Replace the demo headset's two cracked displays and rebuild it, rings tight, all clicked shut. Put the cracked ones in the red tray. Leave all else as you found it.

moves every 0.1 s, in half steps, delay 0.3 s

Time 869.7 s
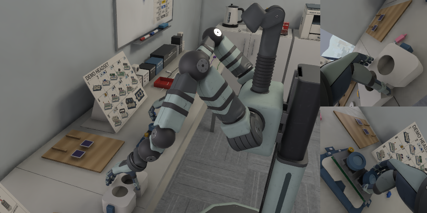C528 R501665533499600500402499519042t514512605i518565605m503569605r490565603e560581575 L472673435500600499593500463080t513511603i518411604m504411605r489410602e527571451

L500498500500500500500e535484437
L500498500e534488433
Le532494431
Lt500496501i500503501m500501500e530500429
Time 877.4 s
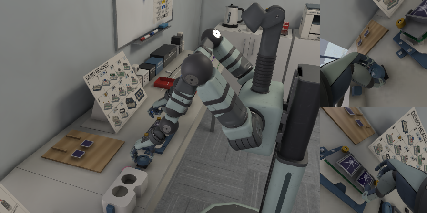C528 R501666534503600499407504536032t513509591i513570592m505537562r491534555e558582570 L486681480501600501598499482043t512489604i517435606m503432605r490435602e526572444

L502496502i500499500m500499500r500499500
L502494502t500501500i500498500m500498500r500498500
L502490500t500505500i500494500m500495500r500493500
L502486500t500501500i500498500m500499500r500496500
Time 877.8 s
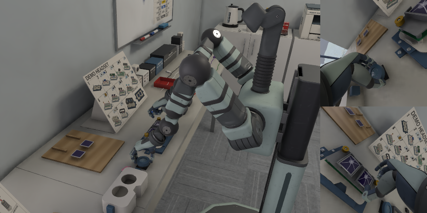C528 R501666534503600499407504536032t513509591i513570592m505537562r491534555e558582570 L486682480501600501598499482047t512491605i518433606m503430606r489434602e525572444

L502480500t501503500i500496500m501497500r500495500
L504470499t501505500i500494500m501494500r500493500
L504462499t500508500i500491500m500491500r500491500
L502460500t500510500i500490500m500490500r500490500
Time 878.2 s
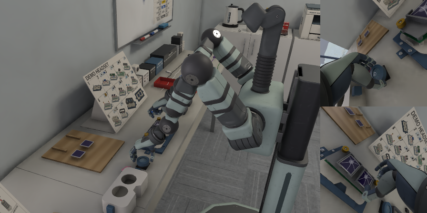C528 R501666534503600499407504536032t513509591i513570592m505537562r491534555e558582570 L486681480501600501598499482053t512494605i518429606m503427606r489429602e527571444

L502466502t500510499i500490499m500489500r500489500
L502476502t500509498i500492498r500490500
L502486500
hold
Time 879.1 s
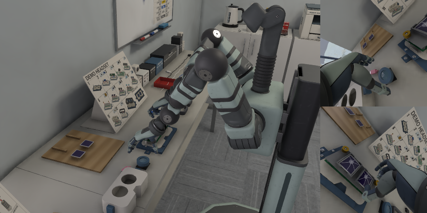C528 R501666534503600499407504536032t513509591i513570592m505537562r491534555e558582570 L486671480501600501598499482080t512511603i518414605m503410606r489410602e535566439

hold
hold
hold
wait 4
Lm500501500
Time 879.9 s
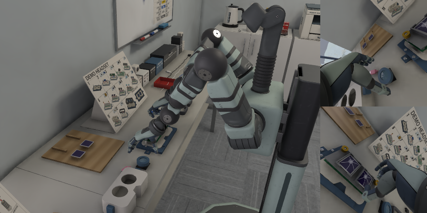C528 R501666534503600499407504536032t513509591i513570592m505537562r491534555e558582570 L486671480501600501598499481080t512511603i518414605m503410606r489410602e535566440

Li499497499m500514499r500508501
Li497497499m500539488r500531497
Li496498499m501548467r502552476
Li496499499m502533461r502545456
Lm501513471r503522461
hold
Lr500501494
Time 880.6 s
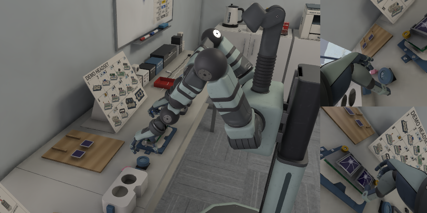C528 R501666534503600499407504536032t513509591i513570592m505537562r491534555e558582570 L486671480501600501598499482067t512511603i515411604m504450592r489445597e535566440

Li500497499r500500496
hold
L502492502t500492501i500504501r500499498
L498478502t500488497i500509498
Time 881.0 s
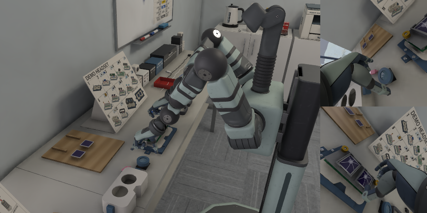C528 R501666534503600499407504536032t513509591i513570592m505537562r491534555e558582570 L486671480501600501598499482060t512511603i513414605m505463563r492467559e535566440

R504500501 L481470510500502500500t500486492i500511494
L452478525500504500500t500489489i500509489
L426490538500506500500t500496494i500502494
L410496543500506500500t500497496i500503494
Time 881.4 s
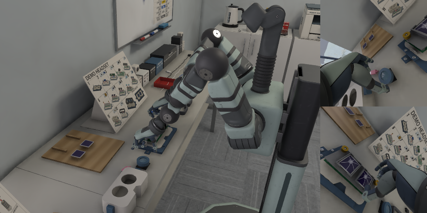C528 R501666534503600499407504536032t513509591i513570592m505537562r491534555e558582570 L486669480501600501598499481050t512503603i512418606m505463563r492466555e537565439

L405496546500506500500t500497499i500502500m500500499
L407496546500508502500t500499499i500500499
L406496544500508502500i500500499
L406494544500508502500t500496500i500505499r500500499
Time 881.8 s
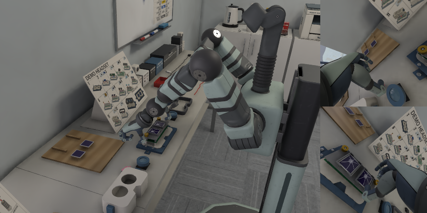C528 R501666535503600499407504536032t513509591i513570592m505537562r491534555e558582570 L471666487502600501597499478035t513493594i513427596m505463563r492466555e531568443

L404496544500506502500t500500499i500501497r500500501
L407496546500506502500i500500498
L410498543502506502500
L419500537502506502500
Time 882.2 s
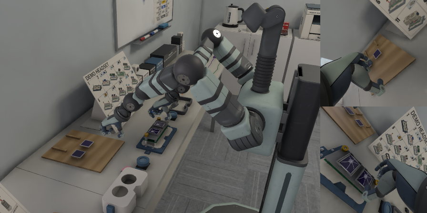C528 R501666535503600499407503536032t513509591i513570592m505537562r491534555e558582570 L450666496501600500596499472032t513491593i513429594m505463562r492466555e521576452

R502498500 L434506530r500500499
L453518521500502502500
L468528516500502502500
L481534508
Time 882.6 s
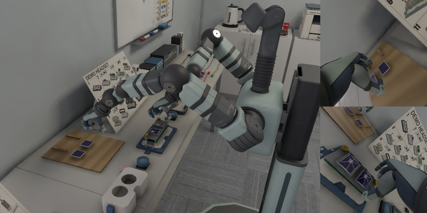C528 R501666535503600499407503536032t513509591i513570592m505537562r491534555e558581570 L431666504501600500595499467033t513492592i513430592m505463562r492466556e512587463

L492534503
L498528502
L502518502
L502508500
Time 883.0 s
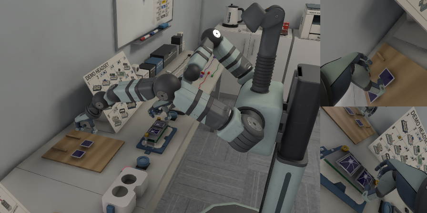C528 R501666535503600499407504536032t513509591i513570592m505537562r491534555e558581570 L423672508500600500594500466033t513492592i513430592m505463562r492466555e507597468

hold
hold
hold
hold
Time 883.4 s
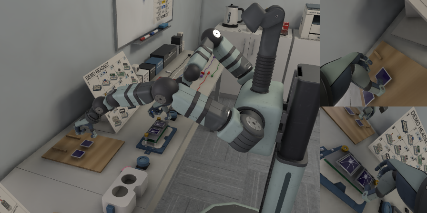C528 R501666535503600499407504536032t513509591i513570592m505537562r491534555e558581570 L423677508500600500594500466033t513492592i513430592m505463562r492466555e506600468

R502512502 L507510493
R502526502 L510524486500498500500
R502534500 L508534486
R502532500 L504534491500498500500
R502526502 L503528495
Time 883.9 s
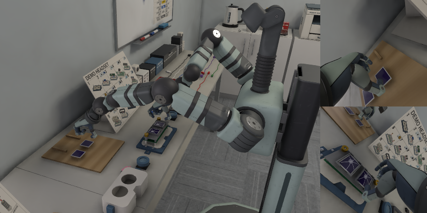C528 R501667535503600499407503536032t513509591i513570592m505537562r491534555e558582570 L423678507500600500594500466033t513492592i513430592m505463562r492466555e506600468

R502518500t500501499i500498499 L504518499t500498499i500502499
R504508499t500505499i500495499 L502510502t501495499i501505499
R504504499i500495500
Rt500505500i500495501 Li500504500
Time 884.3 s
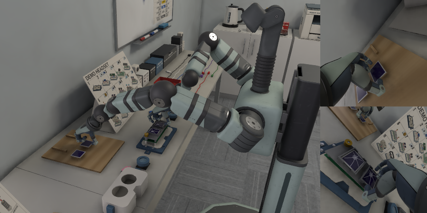C528 R501674535503600499407504536032t513509591i513570592m505537562r491534555e555585569 L423685505500600500594500467033t513492592i513430592m505463562r492466555e504602467

Ri500498500 Lt500499500i500501500
Rt500501500i500498500m500500499 Lt499497499i500503499r500500499
Rt501504499i501495499m500500497r500500497 Lt500495499i501505498m501500497r500500497
hold
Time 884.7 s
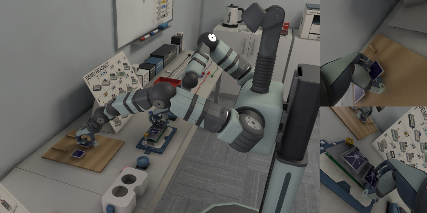C528 R501675535503600499407503536026t513513590i513566591m505537562r491534555e554586569 L424686505500600500594500467027t514488591i513434592m505463562r492466555e504604467

R502500502t500505499m500500497 Lt501495499i501505499r500500498
R502494502i500495499m500500497r500500498 L504490499t500495499m500500497r500500498
R502486500r500500498 L504482499r500500498
R502478500m500500497r500500498 L502478500m500500497r500500498
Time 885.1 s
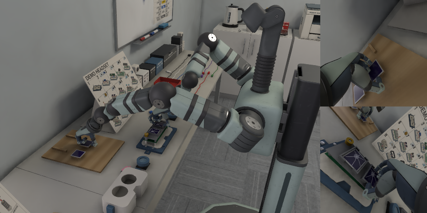C528 R501675535503600499407503536025t513514590i513566591m505537560r491534554e554586569 L423686505500600500594500467025t513487590i513435591m505463560r492466553e504604467

R504474499 L504476499
R502470502m500500498r500501498 L504470499m500500498r500499498
R502466502m500500498 L504464499
R502468502 L502468500m500500498r500499498
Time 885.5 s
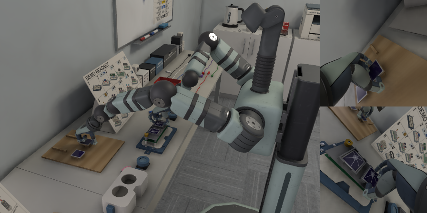C528 R501673535503600499407503536025t513514591i513565591m505537557r491534551e555584569 L423684505500600500594500467025t513486590i514434591m506463557r492466550e505602467

R502478500m500501498r500501498 L502478500
R502488500 L502488502
L502494502m500499499r500499499
hold
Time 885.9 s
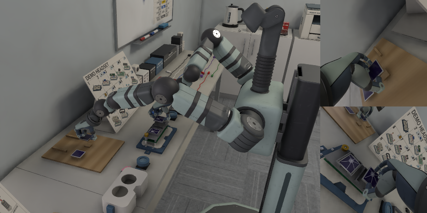C528 R501667535503600499407503536025t513514591i513565591m505537554r491535549e558581570 L424678505500600500594500467025t513486590i514434591m506463555r492465549e506598467

hold
R502482502 L504480499
R504466511 L506460501
R508464541500504502500 L519438505
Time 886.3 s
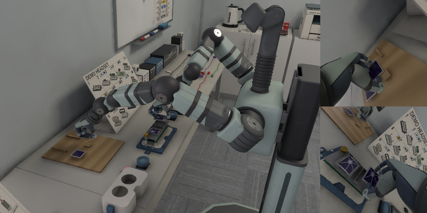C528 R501665535503600499407504536025t513514591i513565591m505538553r491536547e559580570 L424676505500600500595500467025t513486590i514434591m506462553r492464547e506598467

R514474575501508504500e531498557 L539430513498500498500e524458496
R518488598503510504500 L570448526495502497500
R518498607503510504500 L594474533493502495500
R516502609503510504500 L607490537493502495500
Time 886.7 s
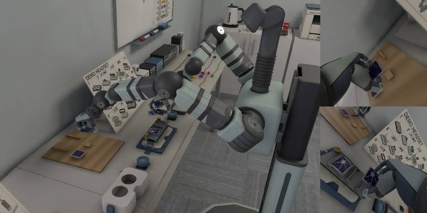C528 R502659540503600499408503538025t513514591i513565591m505538553r491536547e562578573 L426667506500600500595500467025t513486590i514434591m506462553r492464547e509593466

R518500609503510504500 L609494537493502495500
R518500607503512504500 L609494537495502495500
R516500607503512504500e547526565 L607494537495502495500
R516502607503512504500 L606494535493502495500
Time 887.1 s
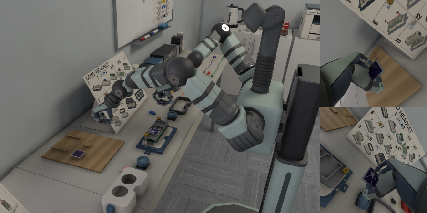C528 R505659563500600501411500545025t513514591i513565591m505538553r491536547e571579588 L445662513503600496594496466025t513486590i514434591m506462553r492464547e517581466

R516504607503512504500 L607496537493502495500
R516500607503510506500 L607496537495502495500
R516500607505510505500 L606494535495502495500
R515500605505512503500 L604494534495502497500
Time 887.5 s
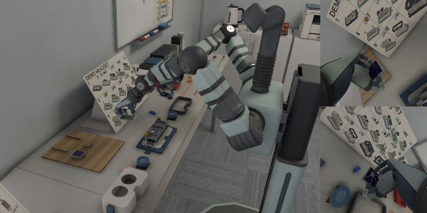C528 R508659586498600502415497552025t513514591i513565591m505538553r491536547e582584601 L467661521507599492593491465025t513486590i514434591m506462553r492464547e527573469

R515500605503512504500 L597498531495500497500
R515500605503512506500e543538535 L582506527495500495500
R516500607503512506500e538538530 L565516521
R514500607503510504500e531534523 L541530513498502498500
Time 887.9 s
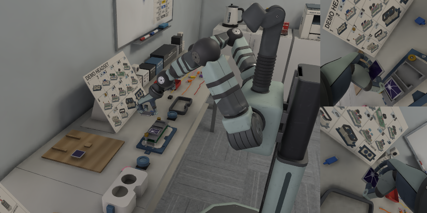C528 R511660610495600505420493559025t513514591i513565591m505538553r491536547e593589610 L490659530509599489593487464025t513486590i514434591m506462553r492464547e537568474

R513500605505510503500 L519540503
R515500603505512503500 L506538499
R515500605503512506500 L502528498
R515500605503512506500
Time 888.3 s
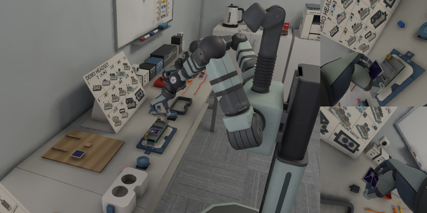C528 R514660630493600507424490564025t513514591i513565591m505538553r491536547e602597617 L501663534511598486592485465025t513486590i514434591m506462553r492464547e542568480

R516500607505512503500 L502502498
R515500605505510503500
R515502601503510506500
R514514587503510504500
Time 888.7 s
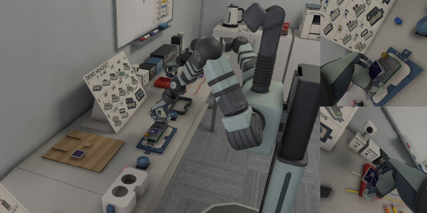C528 R518661656491599510431487571025t513514591i513565591m505538553r491536547e605602619 L502669534511598486592484464025t513486590i514434591m506462553r492464547e540570483

R511526571503508504500
R509538547502506502500 Lt501496500
R507544527502504502500
R502536510
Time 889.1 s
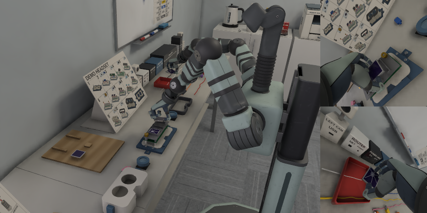C528 R520663677490599512436484576025t513514591i513565591m505538553r491536547e603605620 L502669534511598486592484464025t513486590i514434591m506462553r492464547e540570483

R502524502
R502510498
R501502496
hold
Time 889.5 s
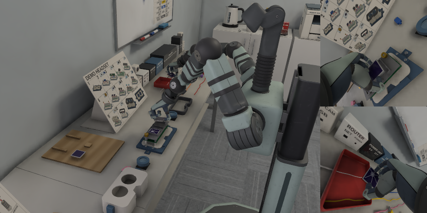C528 R521671683489599513438483577025t513514591i513565591m505538553r491536547e600609621 L502669534511598486592484464026t514487591i514434591m506462553r492464547e540570483

hold
Rt501505499
hold
R501496496 L499500496
R501496494
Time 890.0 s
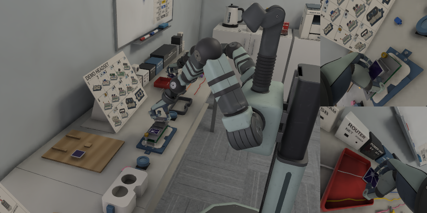C528 R521673683489598513438483577025t513514591i513565591m505538553r491536547e600610621 L502669534511598486592484464026t514487591i514434591m506462553r492464547e540570483

hold
hold
hold
R499508496 L499506496502502498500
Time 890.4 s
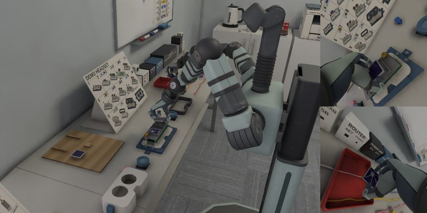C528 R521672683489598513438483577025t513514591i513565591m505538553r491536547e600610621 L502669534511598486592484464026t514487591i514434591m506462553r492464547e540570483

R499522494 L499514494503502495500
R499536494 L499518496
R501540496e495524505 L500514498
R504536497e495524505 L502508502
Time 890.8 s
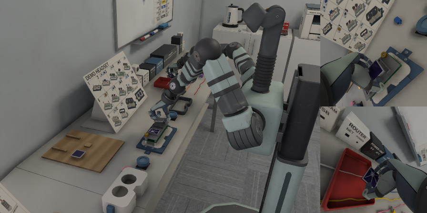C528 R521673682489598513438483577025t513514591i513565591m505538553r491536547e600610621 L502670534512598487592484464026t514487591i514434591m506462553r492464547e539570482

R502528498 L505502505502500500500
R501520496 L505500503513498495500
R501512496t500503499i500497500 L502504500525496491500
R502506498t500501500i500499500 L498506498526498495500
